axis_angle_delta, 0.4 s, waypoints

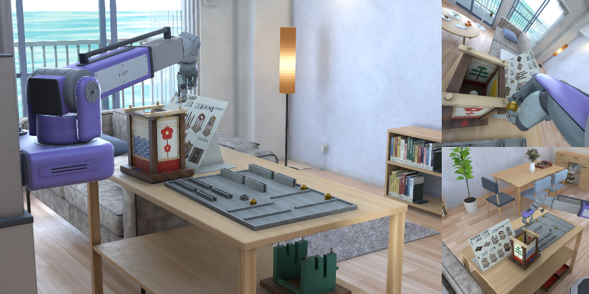R 648 445 1081, -1 0 -100, 44 90 -1, 13, tips 15 32 122, 24 59 122, 7 60 123, -7 29 64, -17 31 57. Base. Camera -507 -1617 1399, 53 82 -21, 84 -54 -1

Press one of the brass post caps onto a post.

position: 0.2 2.3 -0.8; rotation: 0.55 -0.09 0.83 0.7; gripper: 0.0; thumb: 0.2 1.7 -0.6; index: -0.1 -0.8 -0.2; middle: -0.1 -1.0 -0.4; ring: 0.0 0.0 -0.1; little: 0.0 0.0 0.1
base: 0.0 0.0 0.0
